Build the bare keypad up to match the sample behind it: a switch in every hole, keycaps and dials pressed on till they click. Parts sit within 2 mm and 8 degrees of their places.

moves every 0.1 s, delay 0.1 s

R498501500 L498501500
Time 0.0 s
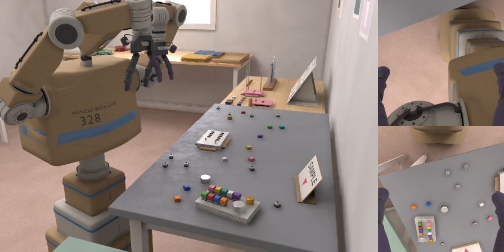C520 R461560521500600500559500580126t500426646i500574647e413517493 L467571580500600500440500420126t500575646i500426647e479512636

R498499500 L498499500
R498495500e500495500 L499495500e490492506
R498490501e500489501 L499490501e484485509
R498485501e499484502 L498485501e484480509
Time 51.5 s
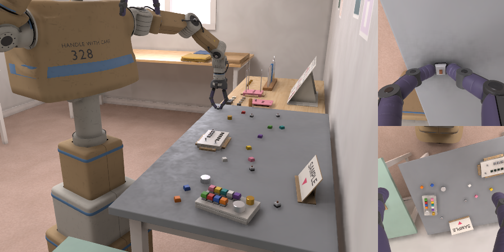C520 R461506521500600500559500580126t500426646i500574647e410463496 L535631688500600500587500451012t500514646i500486647e495526664

Lt500498499i500505498
L499499500
L499494500t500496499i500506498
L499487498
L498477490
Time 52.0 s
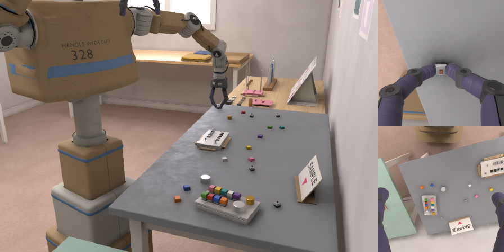C520 R461506521500600500559500580126t500426646i500574647e410463496 L535629688500600500587500451010t500514646i500487646e494526665

L497471480500499500500
L496474466
L496481454500498501500
L497487444500497501500
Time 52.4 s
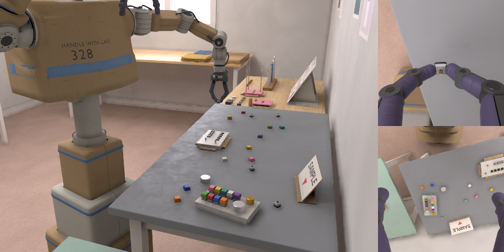C520 R461506521500600500559500580126t500426646i500574647e410463496 L534618677501600500588499452010t500513646i500487647e488521670

L497491438500497500500
L496495438500497500500
L495498435499497501500
L496501436499497501500
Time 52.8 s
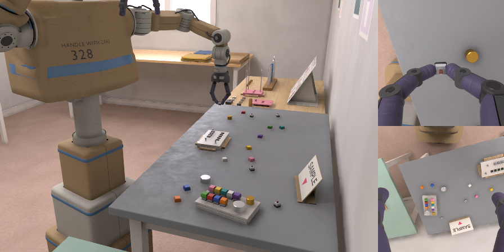C520 R461506521500600500559500580126t500426646i500574647e410463496 L533615651501600501590500456010t500513646i500487647e489520670

L496501437499497500500
L495500437499497500500
L495500437499497501500
L496501437500497500500e530501462
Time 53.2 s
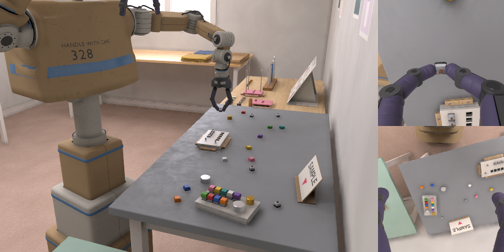C520 R461506521500600500559500580126t500426646i500574647e410463496 L532615624501600500592500460010t500513646i500487647e499522661

L496501438500497500500e528501458
L497501443500497500500
L496503449
L497503462499498500500
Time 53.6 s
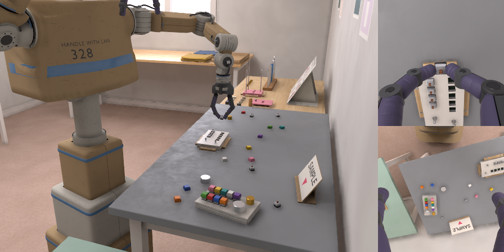C520 R461506521500600500559500580126t500426646i500574647e410462496 L531615598500600501593500464010t500513646i500487647e511523643

L497503472
L498503482
L498503489
hold
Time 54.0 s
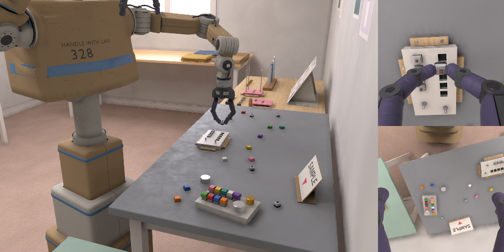C520 R461506521500600500559500580126t500426646i500574647e410462496 L531616587500600500594500466010t500513646i500487647e515525632

L499501499
hold
hold
L499506500500499500500
L499512500
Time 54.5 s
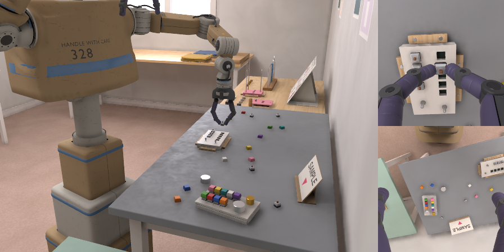C520 R461506521500600500559500580126t500426646i500574647e410462496 L531617586500600500594500466010t500513646i500487647e516525631

L499515500
L499515500
L499512500
L499510500
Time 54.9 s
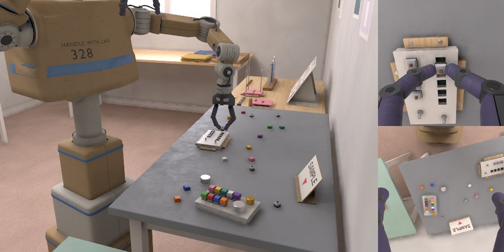C520 R461506521500600500559500580126t500426646i500574647e410462496 L531623586500600500594500466010t500513646i500487647e516528630

L499508500
L499507500
hold
L498502500
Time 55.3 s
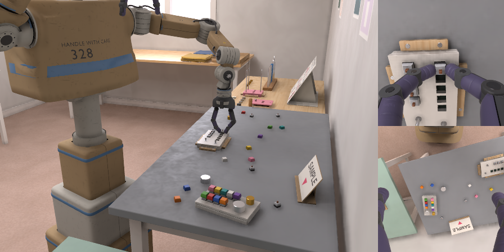C520 R461506521500600500559500580126t500426646i500574647e410462496 L531626586500600500594500467010t500513646i500486647e515530629

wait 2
Lt500498499i500503499
L498500500t500500499i500501500
L498498500t500502500i500498500
L499495500t500504500i500495500
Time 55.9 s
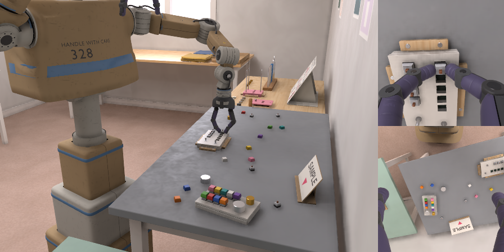C520 R461506521500600500559500580126t500426646i500574647e410462496 L531626586500600500594500467011t500514646i500486647e515530629

L499489500t500506500i500494500
L499485501i500496500
L503483507500498500500
L509483514500496500500
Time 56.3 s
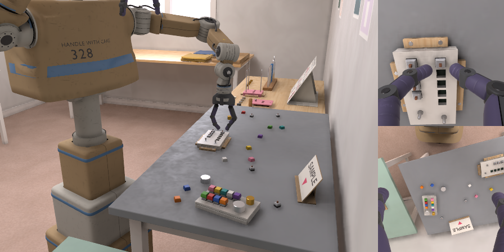C520 R461506521500600500559500580126t500426646i500574647e410462496 L531622587500600500594500467022t500520646i500481647e515528631

L515485523500494500500
L521488531500491500500
L527493538501489500500
L530498542501488500500
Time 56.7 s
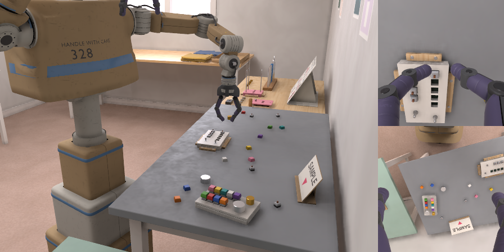C520 R461506521500600500559500580126t500426646i500574647e410462496 L538615596500600500597500475023t500520646i500481647e513524638

L530500545500488500500
L530500545500488499500
L527501540501489499500
L524503535501490499500
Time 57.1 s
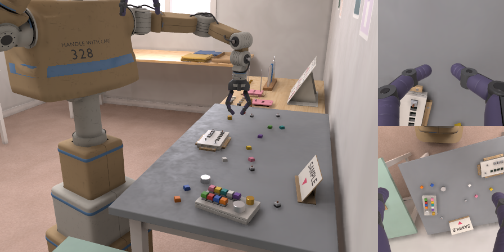C520 R461506521500600500559500580126t500426646i500574647e410462496 L551615615499600499600501493023t500520646i500481647e511524642

L519504526500493499500
L514504519500495499500
L508503513501496499500
L504502507
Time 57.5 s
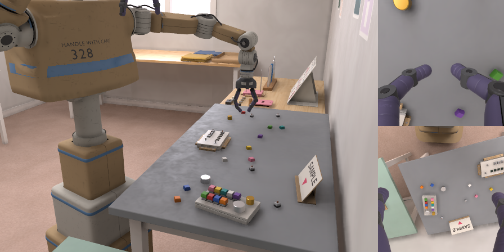C520 R461506521500600500559500580126t500426646i500574647e409462496 L560616628500600499600501505023t500520646i500481647e513525639

hold
hold
hold
B501503499
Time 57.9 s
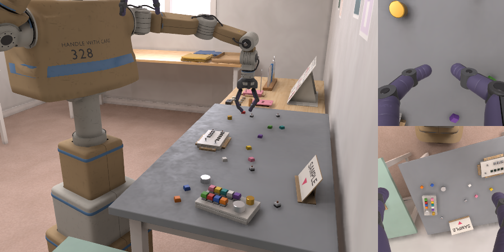C520 R461506521500600500559500580126t500426646i500574647e409462496 L562616629500600500600500506023t500520646i500481647e513526638

B503512498
B505525496
B507537494
B509548492
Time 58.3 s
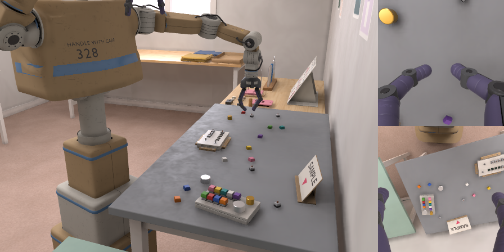C520 R466506525500600500560500580126t500426646i500574647e413462499 L568616633500600500600500505023t500520646i500481647e518526641

B511554491
L499501500 B512559491
B512559491
B512554491
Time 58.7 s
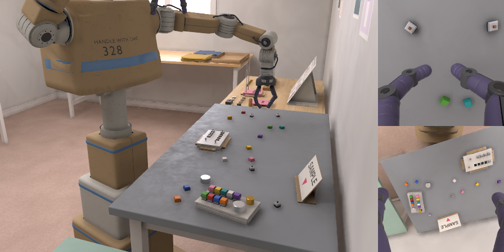C520 R484506540500600500562500578126t500426646i500574647e429462515 L588617645500600500600500503023t500520646i500481647e537526653

B510548492
B508540494
B506528496
B503514497
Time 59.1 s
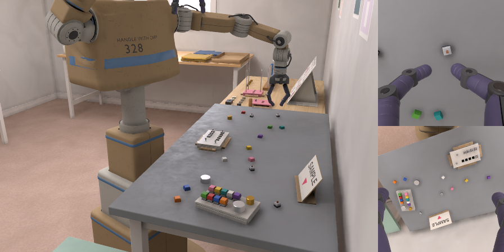C520 R498506552500600500564500577126t500426646i500574647e444462528 L605617654500600500600500501023t500520646i500481647e555526664

hold
hold
hold
hold
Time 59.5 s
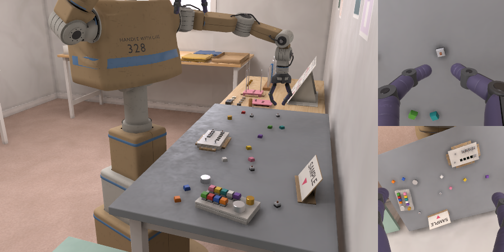C520 R499506552500600500564500577126t500426646i500574647e446462530 L606616654500600500600500500023t500520646i500481647e558526666

hold
hold
L498515500500491500500
L498530501500484500500
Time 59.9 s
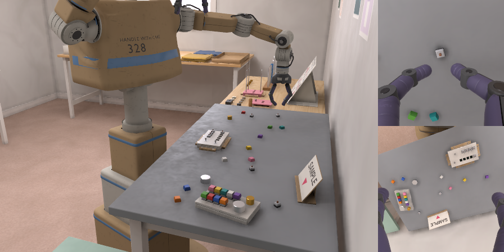C520 R499506552500600500564500577126t500426646i500574647e446462530 L606617654500600500600500502023t500520646i500481647e558526666

L498531501500487500500
L498524500500492499500
L498517500500496499500
L499510500
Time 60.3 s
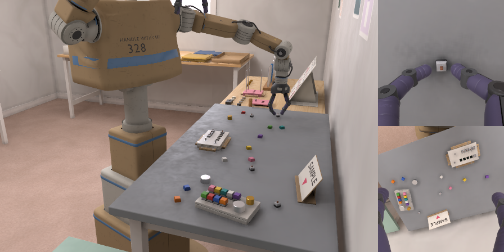C520 R499506552500600500564500577126t500426646i500574647e446462530 L606630655500600500598500519023t500520646i500480647e559533661

L499505500
hold
hold
L499500500t500495500i500505500
L499498500
